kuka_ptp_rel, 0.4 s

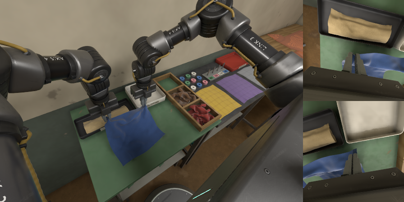R joints 109 6 -124 93 -58 17 0, 538 -88 98, 0 0 -100, -7 -100 0, 2. L joints 110 9 -123 92 -60 18 -11, 548 102 109, 1 0 -100, -7 -100 0, 9. Torso joints 755. Base. Camera 161 175 615, 52 -43 -74, -60 -80 5

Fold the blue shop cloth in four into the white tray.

R: PTP_REL {A1 6.72, A2 0.23, A3 1.34, A4 -0.73, A5 -2.29, A6 7.10, A7 -1.15}
R: GRIP(3.1)
L: PTP_REL {A1 6.70, A2 0.45, A3 2.14, A4 -0.18, A5 -3.34, A6 6.77, A7 -0.97}
L: GRIP(4.5)
